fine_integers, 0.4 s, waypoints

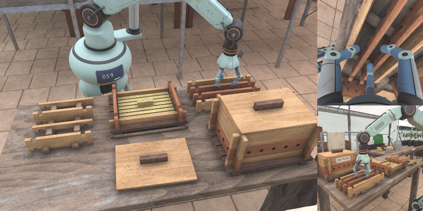R 439 431 84, 0 0 -100, 96 -29 0, 57, tips 0 -37 146, 32 18 147, -32 18 146. Base. Camera 1187 -293 775, -68 35 -64, 46 89 -1
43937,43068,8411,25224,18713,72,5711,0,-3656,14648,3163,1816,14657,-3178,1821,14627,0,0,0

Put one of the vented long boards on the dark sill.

43940,42990,5809,25230,18705,70,1967,0,-1557,14655,1377,813,14670,-1494,820,14640,-1,-1,0
